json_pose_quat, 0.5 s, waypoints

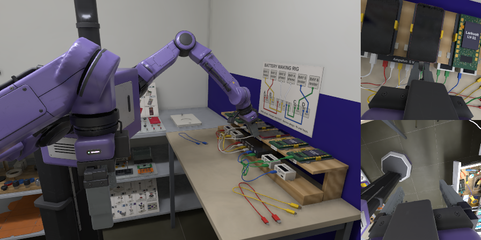R 280 -359 315, 0 0 -100, 42 -91 0, 94. L 587 437 160, 40 20 -89, 45 -89 0, 13. Base. Camera 479 -655 556, -22 93 -30, 97 22 -1
{"right": {"position": [0.280, -0.359, 0.315], "rotation": [0.000, -0.976, -0.216, 0.000], "gripper": 0.094}, "left": {"position": [0.587, 0.437, 0.160], "rotation": [0.054, -0.947, -0.224, -0.225], "gripper": 0.013}, "base": [0.000, 0.000, 0.000]}

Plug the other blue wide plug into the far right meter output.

{"right": {"position": [0.279, -0.360, 0.315], "rotation": [-0.002, -0.977, -0.215, 0.001]}, "left": {"position": [0.572, 0.431, 0.177], "rotation": [0.054, -0.947, -0.226, -0.223], "gripper": 0.019}}
